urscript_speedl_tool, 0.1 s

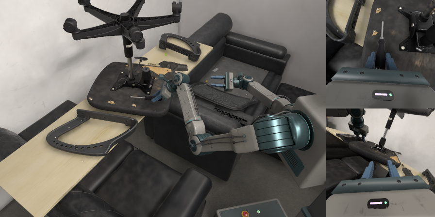R 302 948 1209, -100 -2 6, 6 -45 89, 40. L -52 956 1065, -70 71 11, 16 0 99, 30. Camera 1865, 0 70 72, 100 0 0

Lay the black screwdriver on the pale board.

speedl(in_tool([0.000, 0.000, -0.001, 0.00, 0.00, 0.00]), a=5) # right
rq_move(162) # right
speedl(in_tool([0.095, -0.189, 0.079, 0.00, 0.00, 0.00]), a=5) # left
rq_move(208) # left
